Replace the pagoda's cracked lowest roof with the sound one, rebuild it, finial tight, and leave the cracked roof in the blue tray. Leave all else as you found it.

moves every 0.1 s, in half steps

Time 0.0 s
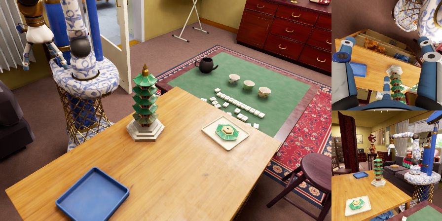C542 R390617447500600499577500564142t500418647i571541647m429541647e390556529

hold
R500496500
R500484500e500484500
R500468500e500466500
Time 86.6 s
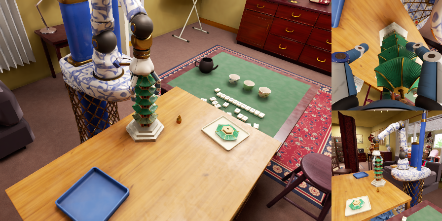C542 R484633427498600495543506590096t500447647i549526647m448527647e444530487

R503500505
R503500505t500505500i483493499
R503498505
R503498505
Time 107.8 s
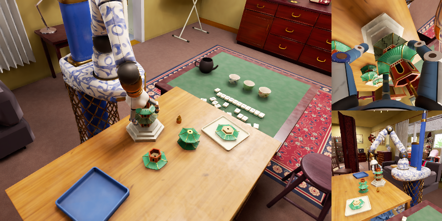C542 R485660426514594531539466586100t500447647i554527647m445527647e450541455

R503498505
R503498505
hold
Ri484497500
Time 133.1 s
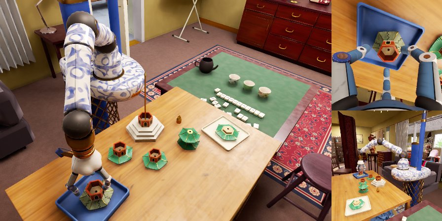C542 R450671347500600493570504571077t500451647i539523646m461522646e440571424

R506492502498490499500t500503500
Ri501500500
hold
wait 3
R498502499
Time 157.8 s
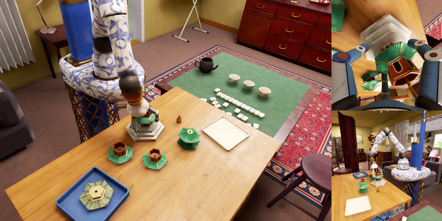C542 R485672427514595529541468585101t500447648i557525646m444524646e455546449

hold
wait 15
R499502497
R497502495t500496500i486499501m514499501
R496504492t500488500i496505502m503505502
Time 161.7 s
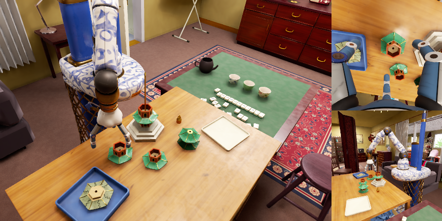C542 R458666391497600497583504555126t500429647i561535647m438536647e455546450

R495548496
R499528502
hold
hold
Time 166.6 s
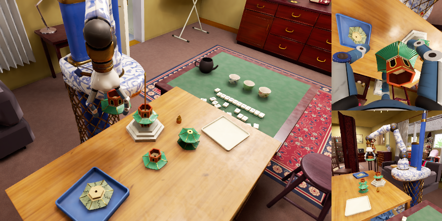C542 R460623392501600500570499571098t500449647i555525647m446525647e446535467

R515388513501478498500
R529406535501478498500
R544426558502478501500
R556456579502478501500
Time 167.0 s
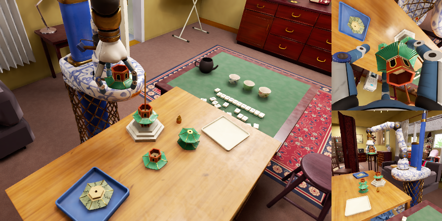C542 R467605401501600500558499582098t500449647i555525647m446525647e444532477

R563482592502482501500
R563498596500484500500
R564502594500486500500
R555506583503488499500
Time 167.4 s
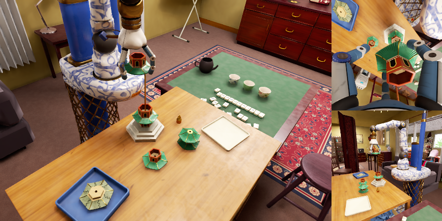C542 R480604421501600500548500588098t500449647i555525647m446525647e440529489

R544512565503490499500
R526524538503494499500
R512530514
R503522503
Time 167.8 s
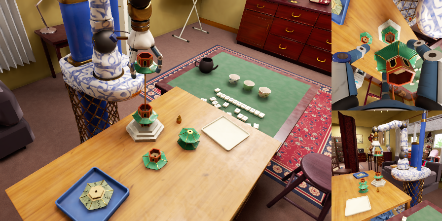C542 R485608428501600501545499589098t500449647i555525647m446525647e439529493

hold
R498500499
R498500499
hold
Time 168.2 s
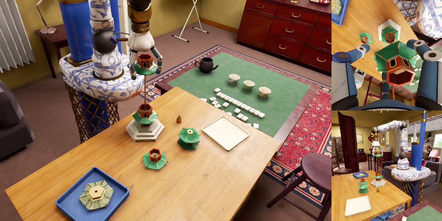C542 R485609428501600501545499589098t500449647i555525647m446525647e439529493

hold
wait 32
R499502497500498500500
R497506495
R497510495
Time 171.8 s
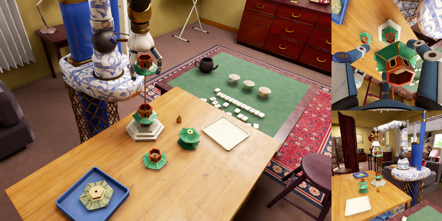C542 R485610427501600501544499590098t500449647i555525647m446525647e439529492

R499512497
R500514500
R500514500
R500516500
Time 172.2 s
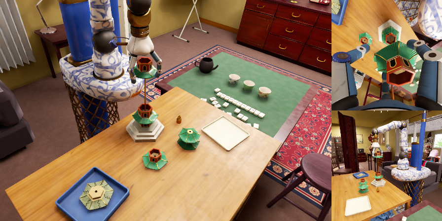C542 R485613427501600501544499590098t500449647i555525647m446525647e440529491

R500520500
R500526500
R501530498502500501500
R498534499508500496500
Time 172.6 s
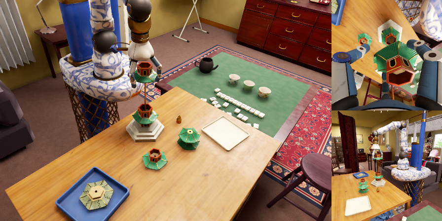C542 R485618427501600501544498590098t500449647i555525647m446525647e441529490

R499538497515500492500
R499540497520500490500
R499542496523500488500
R497544497523500487500
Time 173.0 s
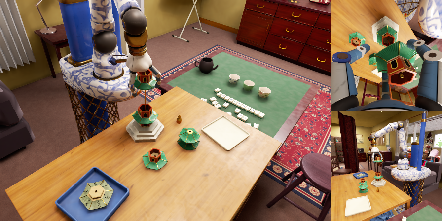C542 R485627427507599514543484589098t500449647i555525647m446525647e444531482

R497546497523500487500
R497546495522500490500
R497548497520500492500
R499552497515500492500
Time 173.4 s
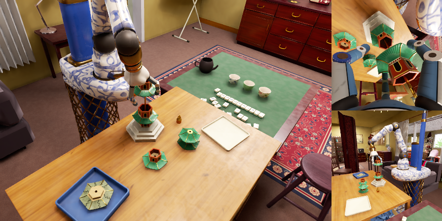C542 R485637427514594530541467585098t500449647i555525647m446525647e448534471

R498556499510500495500
R498558499508500496500
R498558499505500497500
R498552499501500498500
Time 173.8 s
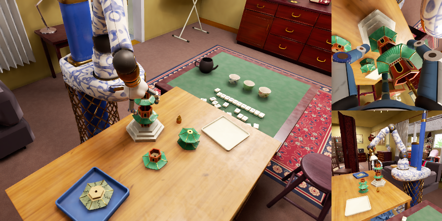C542 R485649427517592536540460582098t500449647i555525647m446525647e452538462

R500544500493500502500
R500534500488500505500
R500524500487500506500
R498516499
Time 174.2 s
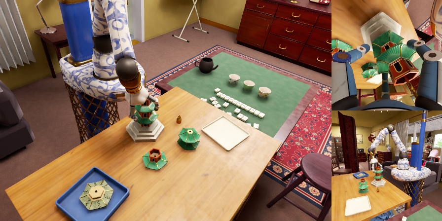C542 R485657426515594530541466585098t500449647i555525647m446525647e453539460

R500512500
R498512499498500499500
R500510500
hold
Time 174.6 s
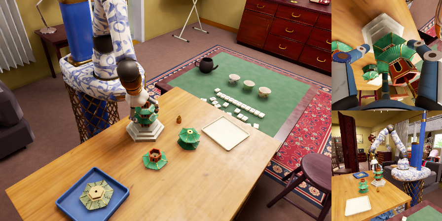C542 R485659426515595529541468585098t500449647i555526647m446525647e454540459

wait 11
R499502497i484495500m516495500
R497504495t500494500i491498501m509498501
R496504492t500486500i501504501m498505501
R495504490t500481499i507508500m492508500
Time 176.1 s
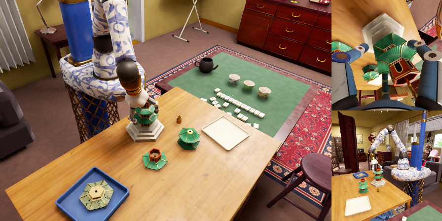C542 R484660426515595529541468585104t500443647i555527647m445527647e454540458

R496504492i507508499m492509499
R497498495i506507499m494508499
R496482492i502504500m498504500
R491466482497500501500t500499500i500501500m500501500
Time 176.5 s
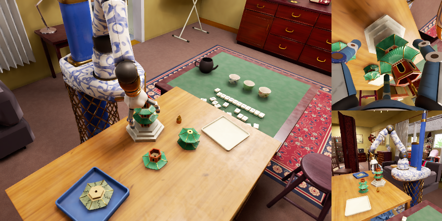C542 R483659424515595529541468585127t500429646i562536647m438536646e454540458

R476470452492500504500
R462482423487500506500e502506488
R462494404480502510500
R475496402474506515500t500502500i498499500m502499500
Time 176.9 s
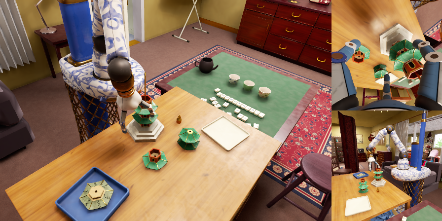C542 R477655410511597520543477587126t500429646i561535647m438536647e453541457

R513504409474516515500t500505501i495497501m505497501
R552512416477524513500t500502500i499499500m501499500
R580520423479528514500t500504501i495497501m505497501
R585526431479528512500t500499500i501501500m499501500
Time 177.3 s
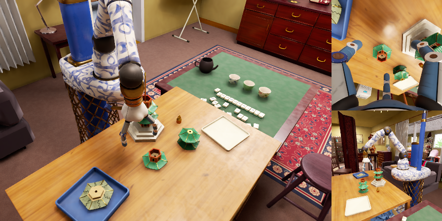C542 R485656392502600504557496582119t500432647i558534647m441534647e462547452

R570550447484524510500
R550572464489518507500
R527572481
R510556495496504501500
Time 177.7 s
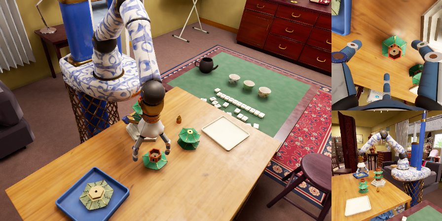C542 R495669383496600497567505574121t500431647i559534647m441534647e473557446

R502532501e514514494
Re510506501
hold
hold
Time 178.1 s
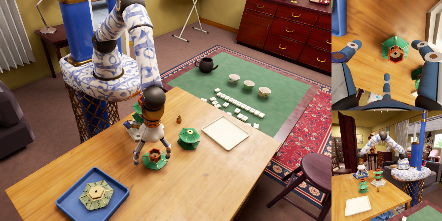C542 R496673383496600496567506574121t500431647i559534647m441534647e475559445

R498518499
R497536497500502500500
R497550497
R499554497
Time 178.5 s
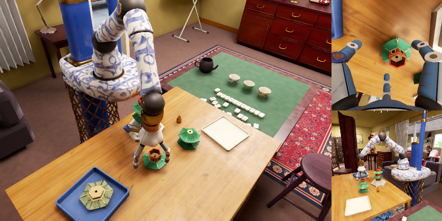C542 R495679383496600496568506573122t500431647i559534647m441534647e476563443

R500554500
R500548500
R499534502
R499520502t500503500i499499500m501499500
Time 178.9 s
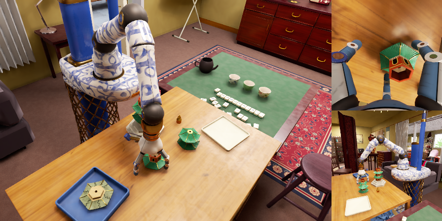C542 R495689382496600496568506573122t500431647i559534647m441534647e478568439

R500510500t500509500i494496500m506496500
R499502497t500512500i491495500m509495500
R498502499i491495500m509494500
R500502500t500506500i490494500m510494500
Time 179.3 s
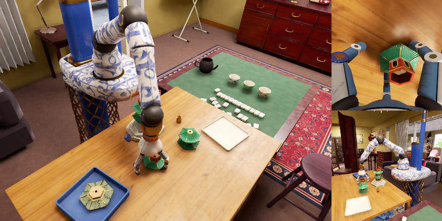C542 R495690382497600496568505573106t500442647i554531647m446531647e478569438

Rt500503500i501500500m499500500
Rt500504500i501501500
R500500500t500505500
R501500503t500496500i494498500m506497500
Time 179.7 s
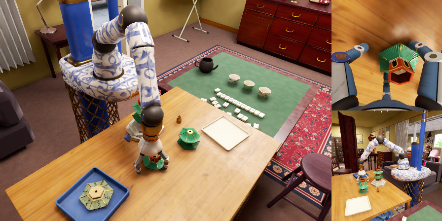C542 R495690382497600496568505573103t500447647i554531647m445531647e478569438

R503502503t500499500i489494500m512494500
R503502505t500503500i483491500m518491500
R503502505t500507500i483491500m518492500
R503502503m517493500
